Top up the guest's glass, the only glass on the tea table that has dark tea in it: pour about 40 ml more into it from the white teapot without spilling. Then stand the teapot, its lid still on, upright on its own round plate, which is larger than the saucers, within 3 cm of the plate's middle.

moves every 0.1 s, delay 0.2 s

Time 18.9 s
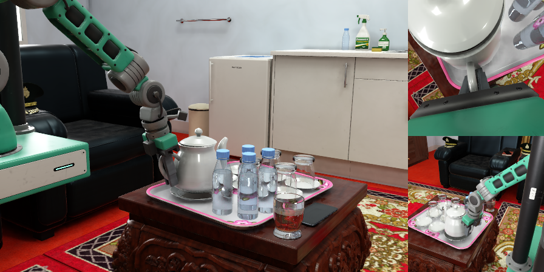C512 R477599548522596515558500418012e410471494

R501504500
R500504500
R500504500
hold
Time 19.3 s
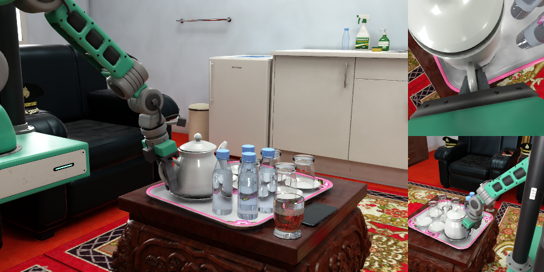C512 R478603548524596517558500419012e411473495

hold
R500507500499500501518
hold
hold
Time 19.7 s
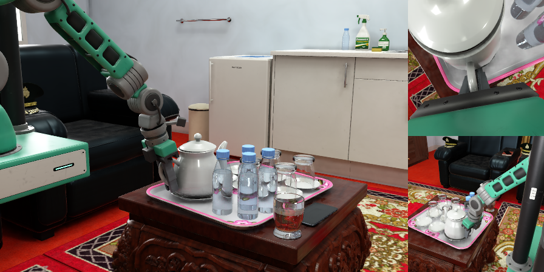C512 R478603549523596516558500418012e411473495

R498508498
hold
hold
R497507497500500501500
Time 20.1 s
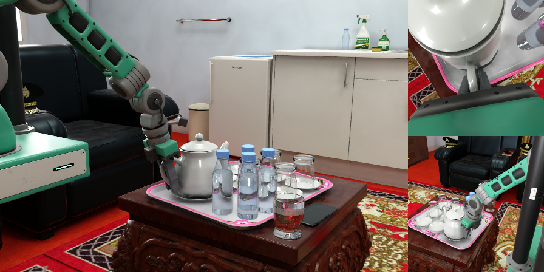C512 R479603549523596516558500418021e412474496

hold
R496505496499500501540
R495500495500500501540
R493491495500500501540
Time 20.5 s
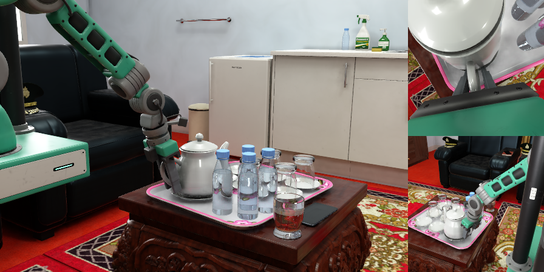C512 R479603549523596517558500418034e412473495

R491478494500500500532
R489468492
R487461490
R486459489
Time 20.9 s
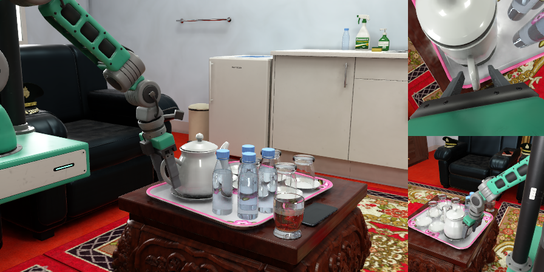C512 R475596547523596517558500418070e408470493

R485458489e470482475
R485461489
R487464490
R489471492
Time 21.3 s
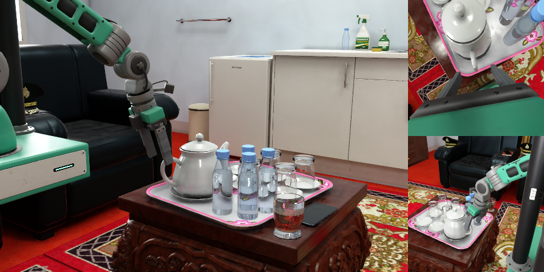C512 R470577543524596517558500419080e397461483

R492482494
R496491497
R498497498
hold
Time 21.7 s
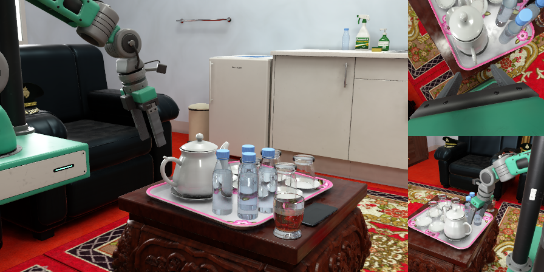C512 R466565540523596517558500419080e388456476

hold
hold
hold
hold
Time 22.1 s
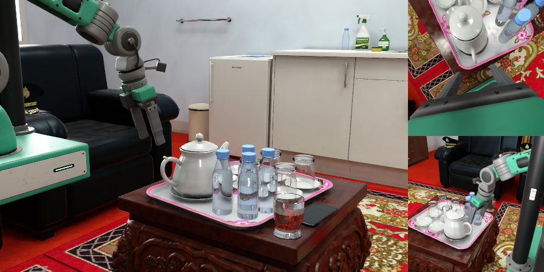C512 R465565540523596517558500418080e388456475

R499502500
hold
hold
hold
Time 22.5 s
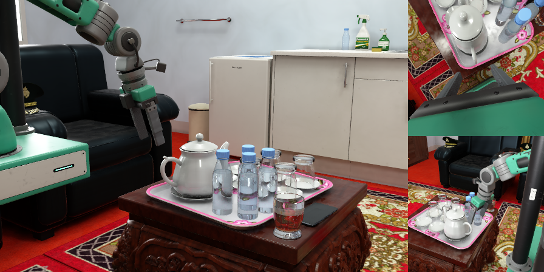C512 R465565540523596516558500418080e388456475

hold
hold
hold
hold
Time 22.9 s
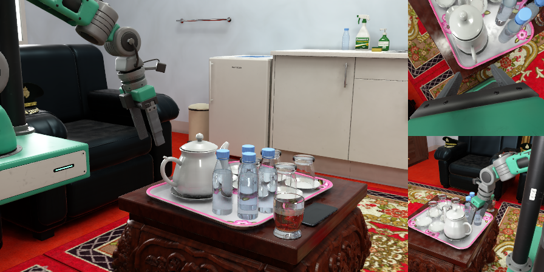C512 R465565540523596516558500418080e388456475

hold
hold
hold
hold
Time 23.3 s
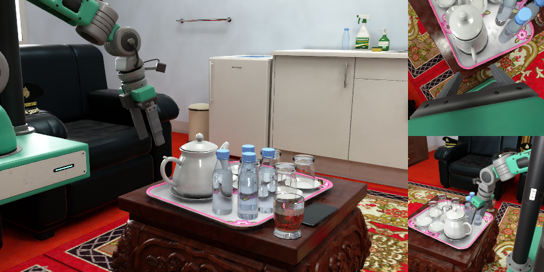C512 R465565540523596516558500418080e388456475

hold
hold
hold
hold
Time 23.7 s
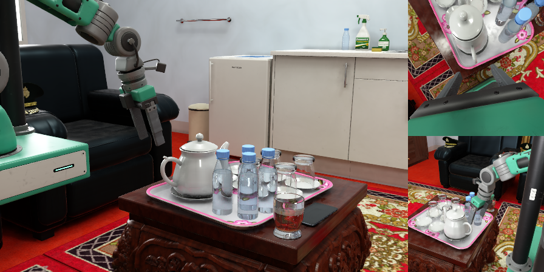C512 R465565540523596516558500418080e388456475

hold
hold
hold
hold
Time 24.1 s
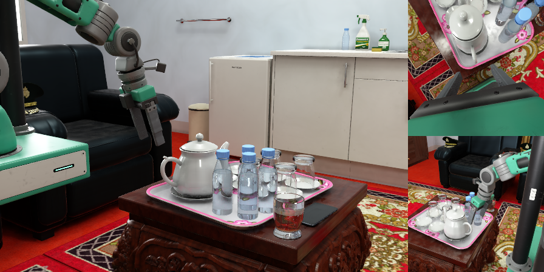C512 R465565540523596516558500418080e388456475

done
